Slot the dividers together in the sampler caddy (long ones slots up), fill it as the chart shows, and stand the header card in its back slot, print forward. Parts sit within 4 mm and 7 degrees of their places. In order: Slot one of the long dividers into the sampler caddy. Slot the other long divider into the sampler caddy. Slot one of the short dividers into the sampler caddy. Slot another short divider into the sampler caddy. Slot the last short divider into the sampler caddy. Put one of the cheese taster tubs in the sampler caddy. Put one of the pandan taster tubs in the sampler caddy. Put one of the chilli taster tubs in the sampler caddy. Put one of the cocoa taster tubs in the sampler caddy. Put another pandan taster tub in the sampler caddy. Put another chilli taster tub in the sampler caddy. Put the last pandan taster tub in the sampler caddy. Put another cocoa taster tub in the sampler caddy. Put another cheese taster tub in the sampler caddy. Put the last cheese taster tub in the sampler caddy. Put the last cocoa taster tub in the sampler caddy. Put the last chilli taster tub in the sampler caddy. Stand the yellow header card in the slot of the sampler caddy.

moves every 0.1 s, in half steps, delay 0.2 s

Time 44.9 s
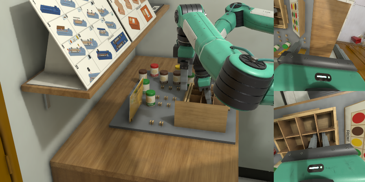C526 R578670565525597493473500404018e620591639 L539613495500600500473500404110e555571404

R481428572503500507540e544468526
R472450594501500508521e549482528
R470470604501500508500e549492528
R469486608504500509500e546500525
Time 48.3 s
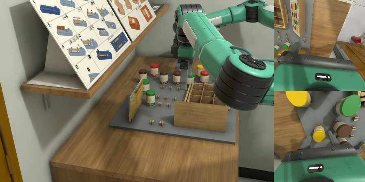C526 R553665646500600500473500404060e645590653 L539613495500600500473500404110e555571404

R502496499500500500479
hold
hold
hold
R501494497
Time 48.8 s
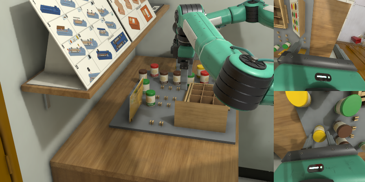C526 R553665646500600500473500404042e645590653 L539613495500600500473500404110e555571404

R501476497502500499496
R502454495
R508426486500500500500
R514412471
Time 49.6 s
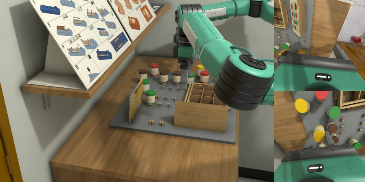C526 R556646638499600500473500404041e648584654 L539613495500600500473500404110e555571404

R542496398
R544506397
R542512404e487494494
R537518413
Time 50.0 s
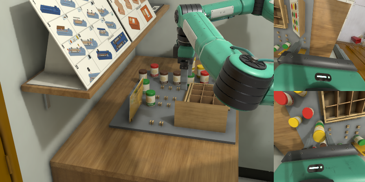C526 R564643618500600500473500404041e651582654 L539613495500600500473500404110e555571404

R525522437
R516524459
R508516482
R504504494
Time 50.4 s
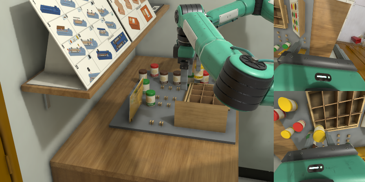C526 R571648602500600500473500404041e648582653 L539613495500600500473500404110e555571404

hold
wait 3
R500498500
hold
R502498499
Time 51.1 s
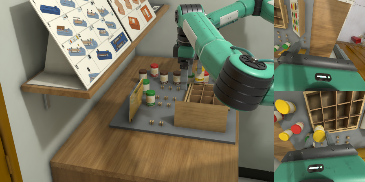C526 R571649601500600500473500404041e648582653 L539613495500600500473500404110e555571404

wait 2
R502510499
R502522499
R502536499
R502544499
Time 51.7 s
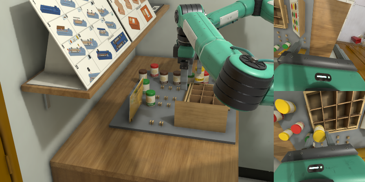C526 R571650601500600500473500404041e648582653 L539613495500600500473500404110e555571404

R502548499
R502544499
R501532497
R502520499500500500513
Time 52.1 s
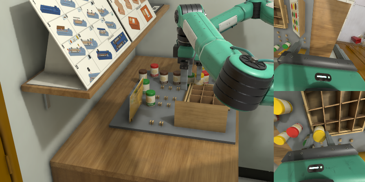C526 R571659602500600500473500404041e647586653 L539613495500600500473500404110e555571404

R502508499
hold
hold
R501494497
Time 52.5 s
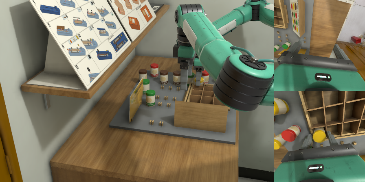C526 R571664602500600500473500404054e646588653 L539613495500600500473500404110e555571404

R502474499
R500452504e504478500
R492436524
R482438548503500501505
R472466571
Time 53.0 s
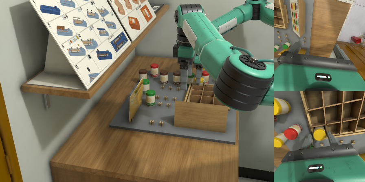C526 R571659602500600500473500404054e647586654 L539613495500600500473500404110e555571404

R468496583500500500500
R476520565
R487528537
R496520512
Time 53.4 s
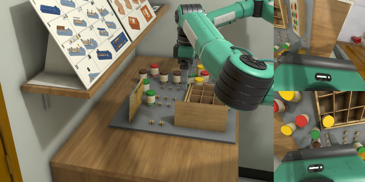C526 R566652615500600500473500404059e650584654 L539613495500600500473500404110e555571404

hold
hold
hold
R501510497
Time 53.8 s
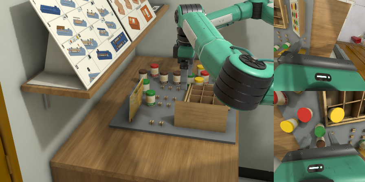C526 R564656621500600500473500404059e650586654 L539613495500600500473500404110e555571404

R500520496
R500532496
R501534497e488504496
R502528499e490504497
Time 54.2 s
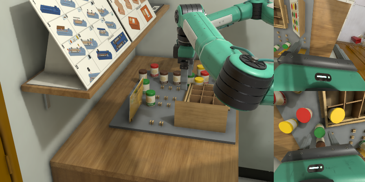C526 R564659620500600500473500404059e649587654 L539613495500600500473500404110e555571404

R501514497
R503506497
hold
hold
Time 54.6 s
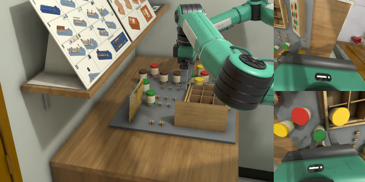C526 R564665620500600500473500404059e648588654 L539613495500600500473500404110e555571404

R502498499500500500480
hold
hold
hold
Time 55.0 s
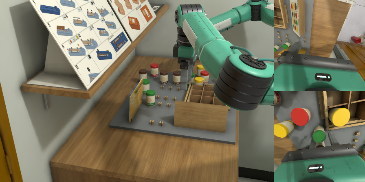C526 R564665620500600500473500404053e648588654 L539613495500600500473500404110e555571404

R501494497500500500496
R501478497
R503456497
R510430492
R518414486
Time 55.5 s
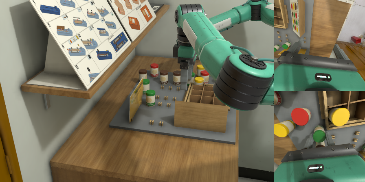C526 R564664620500600500473500404041e649588654 L539613495500600500473500404110e555571404

R535412474
R552424458e527472504
R568450448
R578476440
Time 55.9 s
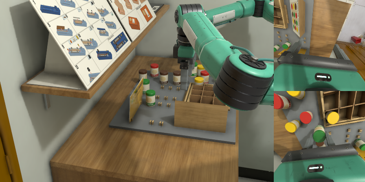C526 R567648617500600500473500404041e653583655 L539613495500600500473500404110e555571404

R582498436
R582512436
R576522441
R569528445e514506503
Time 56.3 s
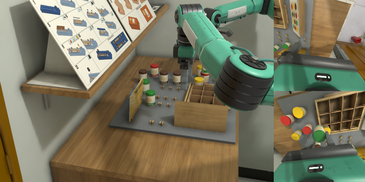C526 R582642606499600500473500404041e660582657 L539613495500600500473500404110e555571404

R549530460
R527526477
R513516489
hold
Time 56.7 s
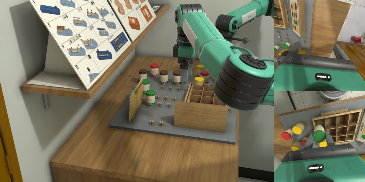C526 R596647595500600500473500404041e664583658 L539613495500600500473500404110e555571404

R502498499
hold
R502500499
R502510499
R503522497
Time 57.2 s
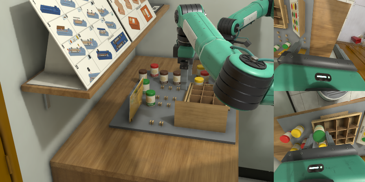C526 R597649594500600500473500404041e665584658 L539613495500600500473500404110e555571404

R503534497
R501542497
R500546500
R500544500
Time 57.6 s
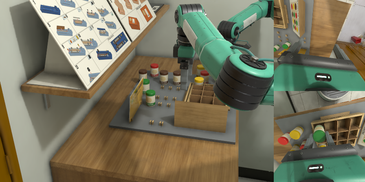C526 R597654594500600500473500404041e664586658 L539613495500600500473500404110e555571404

R502532499
R501518497500500500513
R501508497
hold
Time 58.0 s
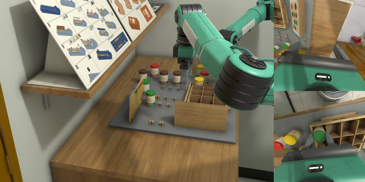C526 R597663594500600500473500404041e663589658 L539613495500600500473500404110e555571404

hold
R502494499
R504478499
R502460499e504482500
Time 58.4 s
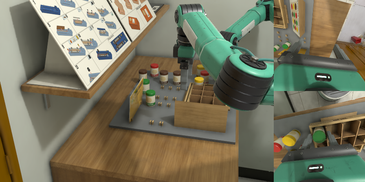C526 R597664594500600500473500404054e662589658 L539613495500600500473500404110e555571404

R497440508e509478501
R490432523500500500505e513480499
R478446549e517486500
R468468572e520492501
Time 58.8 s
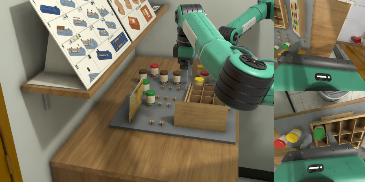C526 R597657595500600500473500404054e664587658 L539613495500600500473500404110e555571404

R460490586
R459504589
R463516583
R469520570503500501500
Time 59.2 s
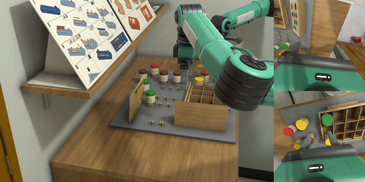C526 R590649608500600499473499404059e669585658 L539613495500600500473500404110e555571404

R478524549
R487526527
R495516510
hold
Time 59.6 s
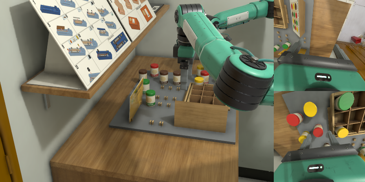C526 R584654623500600500473500404059e669587659 L539613495500600500473500404110e555571404

hold
hold
R500510496
R500522496
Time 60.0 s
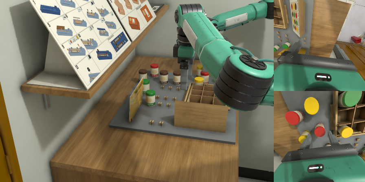C526 R583656625500600500473500404059e669588659 L539613495500600500473500404110e555571404

R500534496
R501536497
R501530497
R501516497
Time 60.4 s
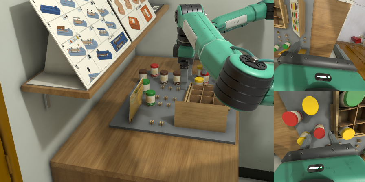C526 R583660625500600500473500404059e668589659 L539613495500600500473500404110e555571404

R501506497
hold
hold
R502496499500500500480
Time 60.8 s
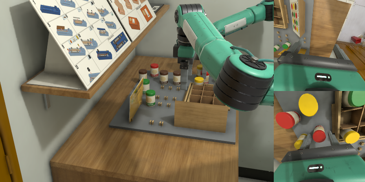C526 R583665625500600500473500404059e667590659 L539613495500600500473500404110e555571404

hold
hold
R501498497500500500496
R501494497
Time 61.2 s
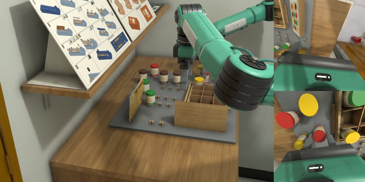C526 R583665625500600500473500404042e668590659 L539613495500600500473500404110e555571404

R502478493
R503458486e500484500
R504442466e493478498
R505430442e481478496
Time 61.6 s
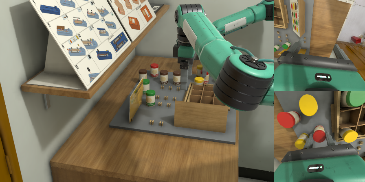C526 R583662624500600500473500404041e668590659 L539613495500600500473500404110e555571404

R505430425e470478494
R506438416e460470490
R506452416e454474488
R505462423
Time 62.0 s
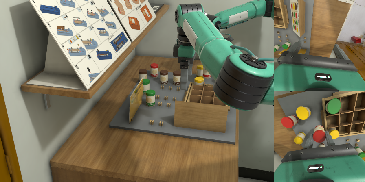C526 R583649612500600500473500404041e665585658 L539613495500600500473500404110e555570404

R504484445
R504502466
R504508483
hold
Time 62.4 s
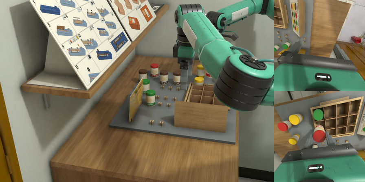C526 R584643598500600500473500404041e658581656 L539613495500600500473500404110e555571404

hold
hold
R500510500
R500524500
R500542500
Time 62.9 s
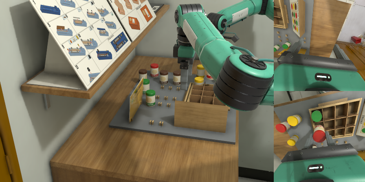C526 R584644597500600500473500404041e656581656 L539613495500600500473500404110e555571404

R500554500
R502560499
R502556499e486516497
R502546499e491510499
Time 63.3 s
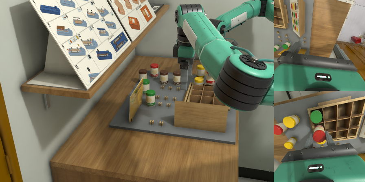C526 R584653598500600500473500404041e655584656 L539613495500600500473500404110e555571404

R502530499
R501516497
R501506497500500500513
hold
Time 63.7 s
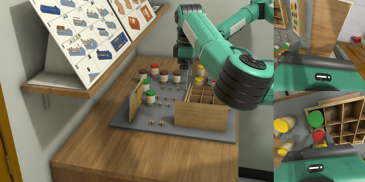C526 R584663598500600500473500404041e654587656 L539613495500600500473500404110e555571404

hold
hold
R502494499
R498476501
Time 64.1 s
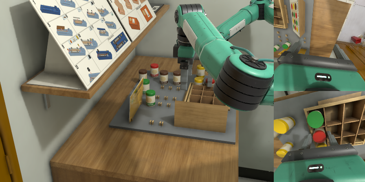C526 R584664598500600500473500404054e654588656 L539613495500600500473500404110e555571404

R491454504
R463442514
R434442530501500502505
R408454540503500507500e457480484
